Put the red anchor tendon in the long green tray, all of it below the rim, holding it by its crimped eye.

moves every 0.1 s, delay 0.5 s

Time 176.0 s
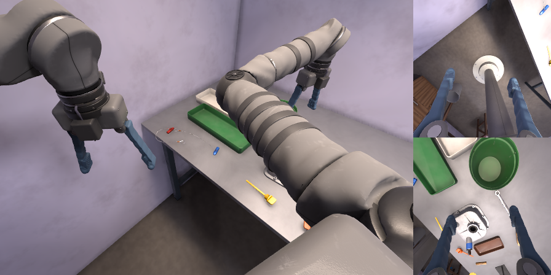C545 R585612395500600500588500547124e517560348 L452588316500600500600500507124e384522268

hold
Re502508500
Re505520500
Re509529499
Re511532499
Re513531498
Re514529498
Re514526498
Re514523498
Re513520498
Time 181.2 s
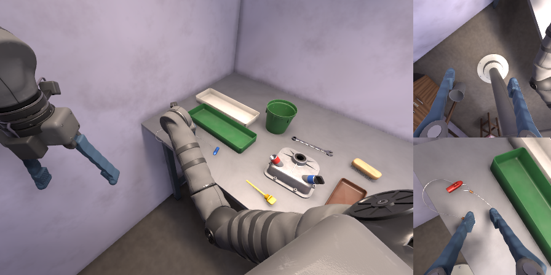C545 R479653406504582557589471535036e511628299 L434588307500600500600500507124e371522253

R466502510
R468502509
R471503508
R473502508
R476502506
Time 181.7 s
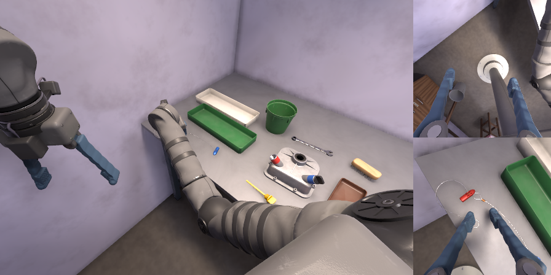C545 R467652410505582557589471535035e506622304 L434588307500600500600500507124e371522253

R478502504
R483504500
R486505496
R489506492
R491506491
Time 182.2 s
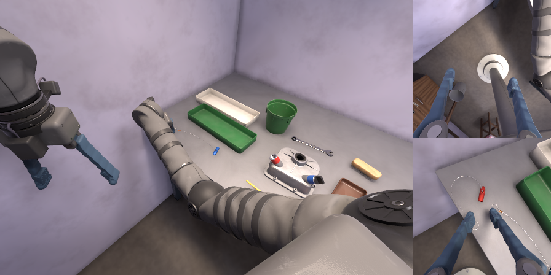C545 R453652414505582557589471535035e499612311 L434588307500600500600500507124e371522253

R495497495e503502501
R497489497501497498500e506501505
R496486496500482488500e508501507
R491488491498466477500e507500506
R488496487498453468500
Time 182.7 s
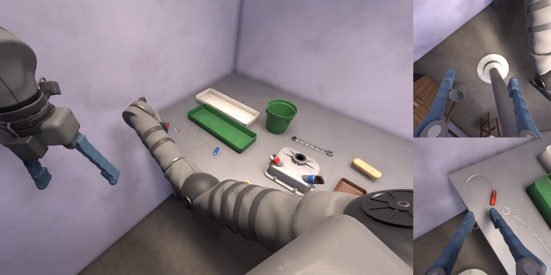C545 R447653413504582557589471535036e496609312 L434588307500600500600500507124e371522253

R488503487498452466500
R492506491498465475500
R496504496499482487500
R499501499499494496500
hold
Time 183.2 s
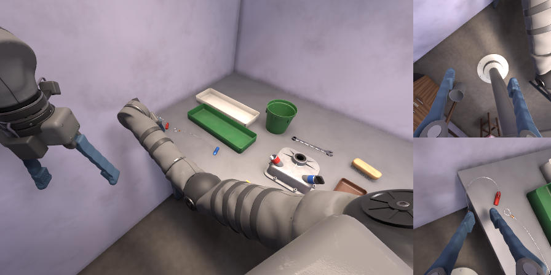C545 R444650410504582558572458555036e499610313 L434588307500600500600500507124e371522253

hold
hold
hold
hold
hold
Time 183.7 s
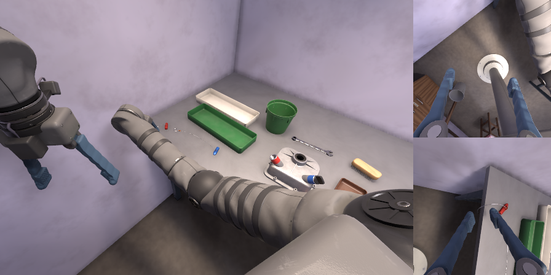C545 R441651407504582558533444576036e500610315 L434588307500600500600500507124e371522253

hold
hold
hold
hold
hold
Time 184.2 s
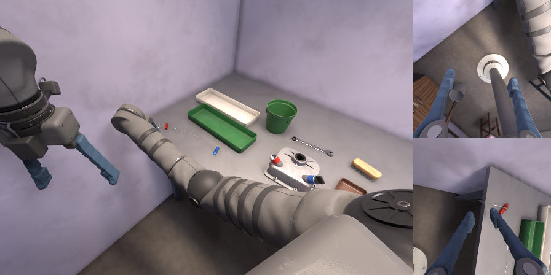C545 R441651407504582557533445577036e500610315 L434588307500600500600500507124e371522253

hold
hold
hold
hold
hold
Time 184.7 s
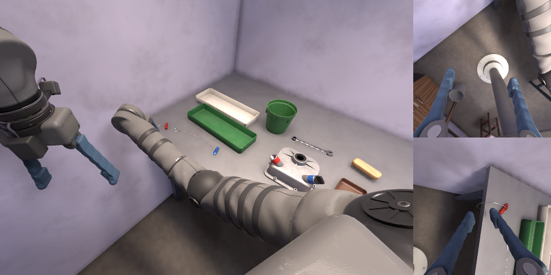C545 R441651407504582557533445577036e500610315 L434588307500600500600500507124e371522253

hold
hold
hold
hold
hold
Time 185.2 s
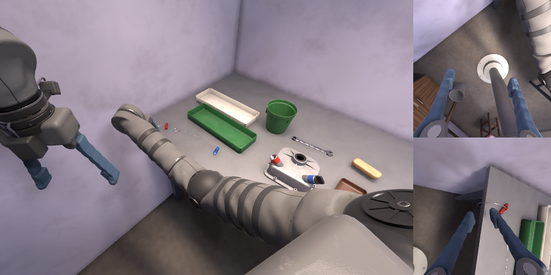C545 R441651407504582557533445577036e500610315 L434588307500600500600500507124e371522253

hold
hold
hold
R501491504503499497500
R502483509507498495500
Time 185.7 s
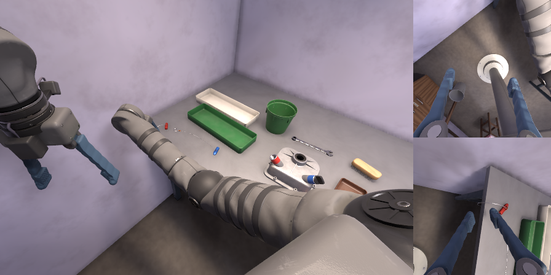C545 R441651407504582557533445577036e500610315 L434588307500600500600500507124e371522253

R504477519511496491500
R507478529513496489500
R508483537514496488500
R509488539514496488500
R508495535512496490500
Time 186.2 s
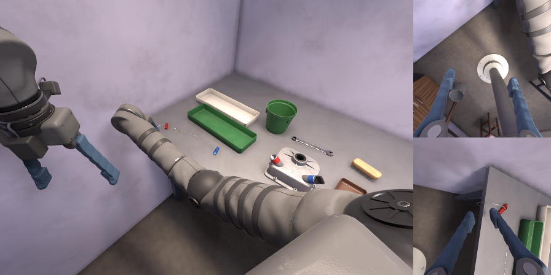C545 R441649408506580560531442575036e500609315 L434588307500600500600500507124e371522253

R508500530509497493500
R506505522
R503508515
R502509508
R501512504
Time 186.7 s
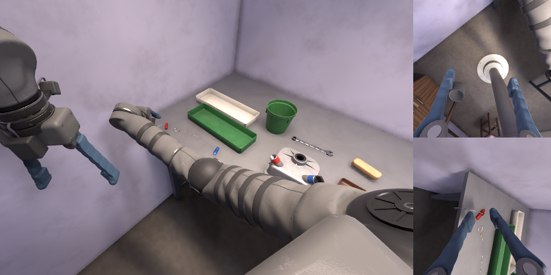C545 R444642421514567573516426565036e501604320 L434588307500600500600500507124e371522253

R500512501
R500513501
R500512500
R500511500
R500508499
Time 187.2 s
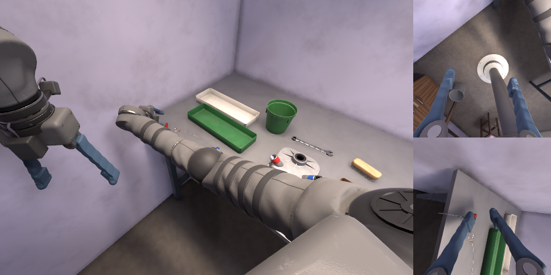C545 R446645429515562577512421561036e500599324 L434588307500600500600500507124e371522253

hold
hold
R500502500
hold
hold
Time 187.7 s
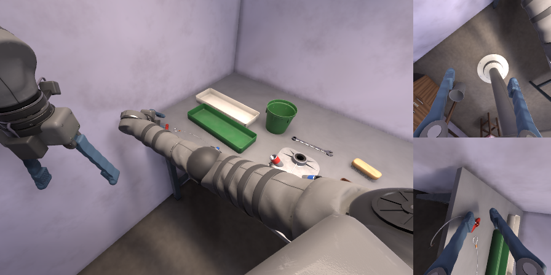C545 R447650429515562577512421560036e499598324 L434588307500600500600500507124e371522253

hold
hold
hold
hold
hold
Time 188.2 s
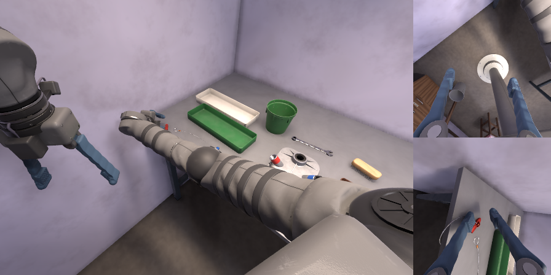C545 R446650429515562577512421560036e499598324 L434588307500600500600500507124e371522253

hold
hold
hold
hold
hold
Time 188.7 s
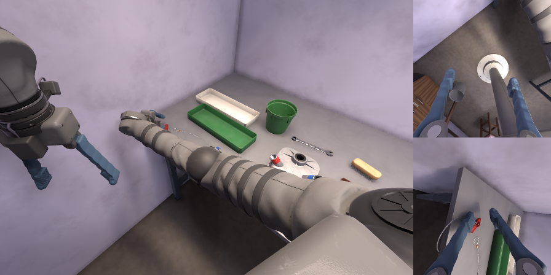C545 R446650429515562577512421561036e499598324 L434588307500600500600500507124e371522253

R503501504
R506501509501500500500
R509501515502500500500
R512501518503499499500
R514501520
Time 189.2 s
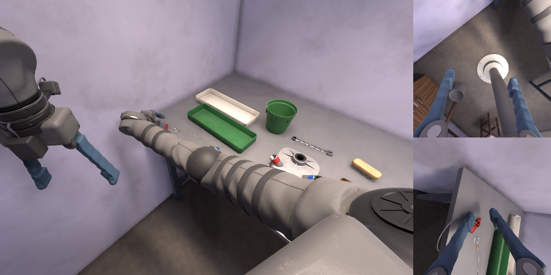C545 R446650429515562577512421561036e499598324 L434588307500600500600500507124e371522253

R516501520503499499500
R516501520503498500500
R516501518503498500500
R517501518503498500500
R517501518503498499500
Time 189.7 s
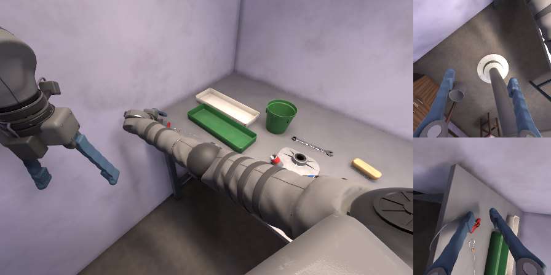C545 R449650434515560579511420559036e500596326 L434588307500600500600500507124e371522253

R517501517503497499500
R518501517503497499500
R517501515502497500500
R514501513502497500500
R510501508
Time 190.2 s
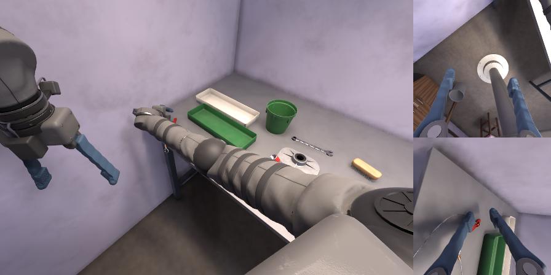C545 R456650441513557581510418556036e503596329 L434588307500600500600500507124e371522253

hold
hold
hold
hold
hold
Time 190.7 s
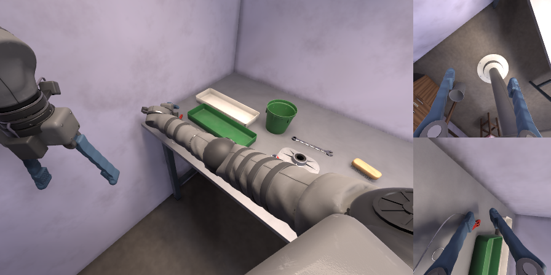C545 R462650448510554584507416553036e509598332 L434588307500600500600500507124e371522253

hold
hold
hold
hold
hold
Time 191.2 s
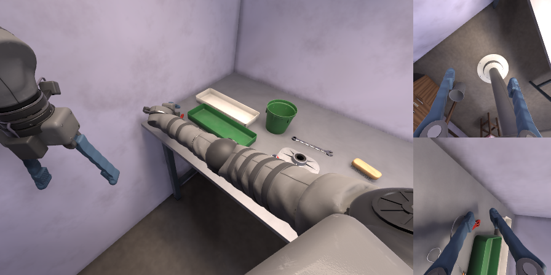C545 R463650448510554584507416553036e511599332 L434588307500600500600500507124e371522253

hold
hold
hold
hold
hold
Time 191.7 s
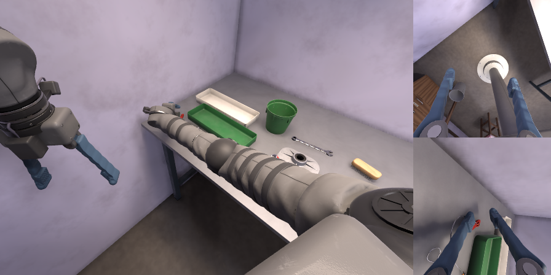C545 R463650448510554584507416553036e511599332 L434588307500600500600500507124e371522253

hold
hold
R500496500
R501490500500500500506
R505480496499502502500
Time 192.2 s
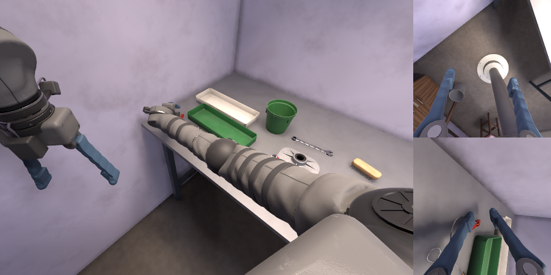C545 R463650448510554584507416553036e511599332 L434588307500600500600500507124e371522253

R510472491498504505540
R520467487495508511500e528521498
R530469486492511517540
R539476487490515522535
R544485487489516525518
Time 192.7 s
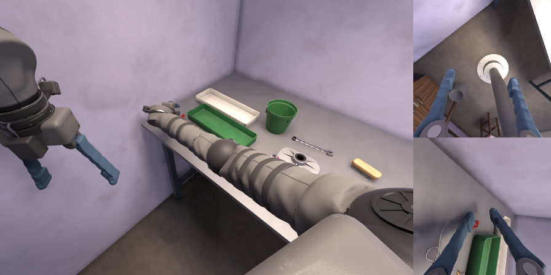C545 R463648448510554584507416553036e512599332 L434588307500600500600500507124e371522253

R545496484488518526500
R545504481488517526500
R544511478490516523500
R542515479492513518500
R534517484494509511500
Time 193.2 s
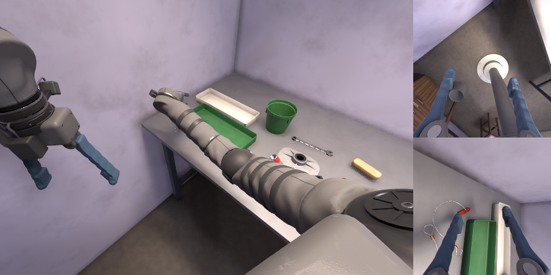C545 R476636442507565576536428559096e524609330 L434588307500600500600500507124e371522252

R524516490497505506500
R513511495
R506505498
hold
hold
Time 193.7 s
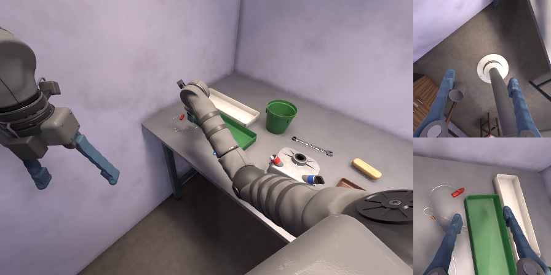C545 R492639434500575566566451556096e530618324 L434588307500600500600500507124e371522253

R501505503499500500500
R502510504
R502515505
R502515503
R501513502
R501510501
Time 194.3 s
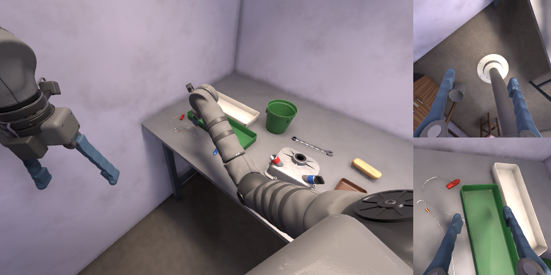C545 R497642432499576565569454555096e534622321 L434588307500600500600500507124e371522253

R500506500
R499504500
R494502501
R486501502
R475501504
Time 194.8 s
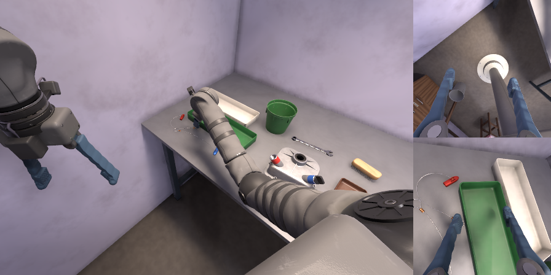C545 R498647434499577564569455556096e535622321 L434588307500600500600500507124e371522253

R466501506
R463501507
R463501507
R461502506
R462503506
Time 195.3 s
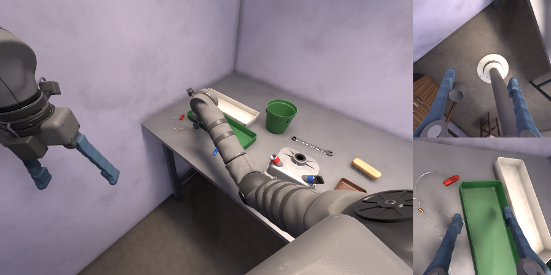C545 R497648434499577564569455556096e534622322 L434587307500600500600500507124e371522253

R461503503
R462504501
R462504496
R463504493
R464503489
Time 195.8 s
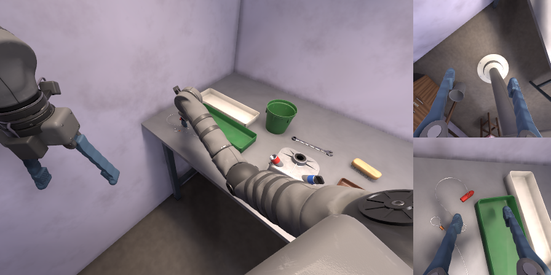C545 R480648437499577564569455556095e522613326 L434588307500600500600500507124e371522253

R465503488
R468501489
R468501490
R471501490
R473501491
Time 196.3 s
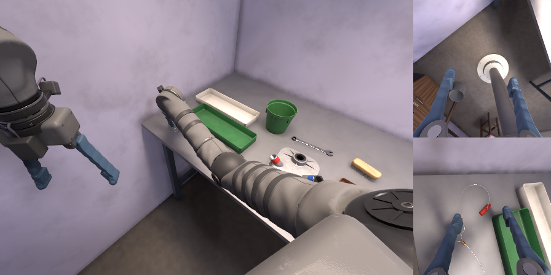C545 R466648437499577564570455556095e514607328 L434588307500600500600500507124e371522253

R477501492
R480501493
R486501495
hold
hold
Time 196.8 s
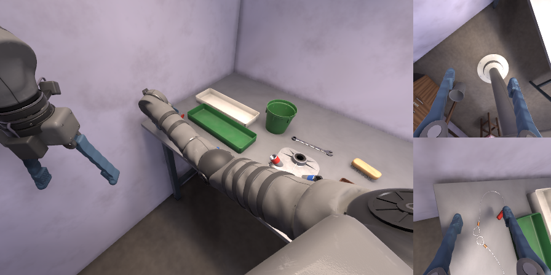C545 R452648432499577564569454556095e506602326 L434588307500600500600500507124e371522253

R499501500
hold
R500500501500500500495
R502492504501498499500
R504484508502495497470
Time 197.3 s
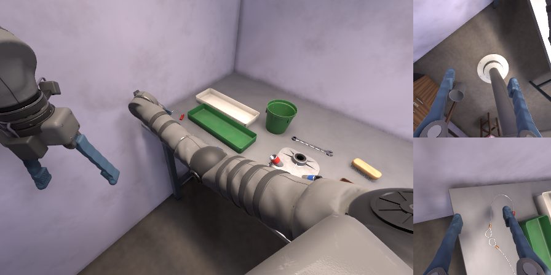C545 R445648430499577564569455556096e502599326 L434588307500600500600500507124e371522253

R509477517505486491500
R513478525508477485460
R515484529511470481470
R516489529512467479494e536508517
R516493529512465479500
R519496530512465479500
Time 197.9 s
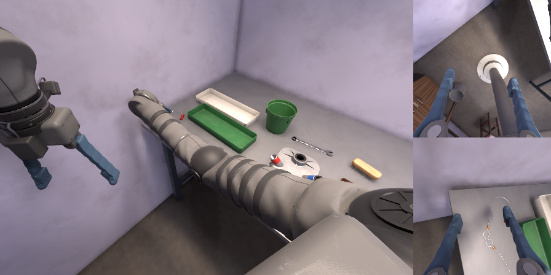C545 R446645431498576565566452558092e502599326 L434588307500600500600500507124e371522253

R523500534511467480500
R526503536510471482500
R527507536507480487500
R525511531504488493500
R518514523
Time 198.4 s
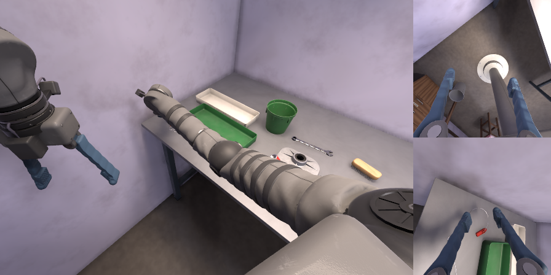C545 R453639444486567573514428568052e517601334 L434588307500600500600500507124e371522253

R512515515
R506514508
R502513504
R500513501
R499512500
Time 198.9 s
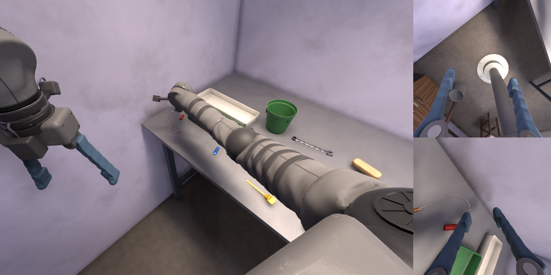C545 R463642457477563574482422560052e525596340 L434588307500600500600500507124e371522253

hold
hold
hold
hold
hold
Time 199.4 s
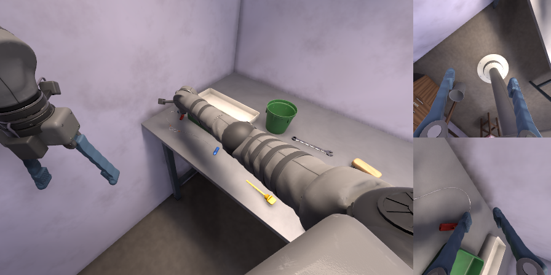C545 R465648460477563574481422560052e521591341 L434588307500600500600500507124e371522253

hold
hold
hold
hold
hold
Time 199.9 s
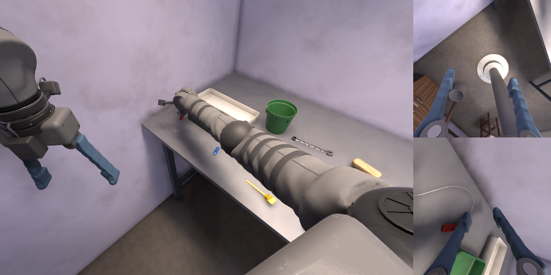C545 R465649460477563574481422560051e521591341 L434588307500600500600500507124e371522253

hold
hold
R498503496500503500500
R496503492501506501500
R493503487502509501500
